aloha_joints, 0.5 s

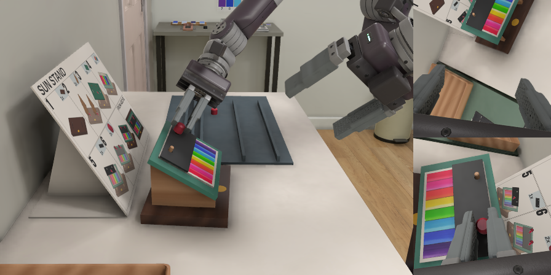R joints -13 39 51 43 -88 -23 -151, 665 38 139, 59 54 -60, 80 -31 51, 18. L joints 35 13 59 50 -124 -63 -167, 547 329 253, 54 -53 -66, -77 2 -64, 94. Torso joints 714. Base. Camera 861 832 443, -27 -88 -38, -96 29 1
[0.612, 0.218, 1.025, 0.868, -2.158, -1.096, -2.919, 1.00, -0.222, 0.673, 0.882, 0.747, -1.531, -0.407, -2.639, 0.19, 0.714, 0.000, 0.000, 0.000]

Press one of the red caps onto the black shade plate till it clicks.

[0.611, 0.223, 1.022, 0.865, -2.159, -1.096, -2.916, 1.00, -0.218, 0.703, 0.881, 0.723, -1.524, -0.409, -2.649, 0.00, 0.714, 0.000, 0.000, 0.000]
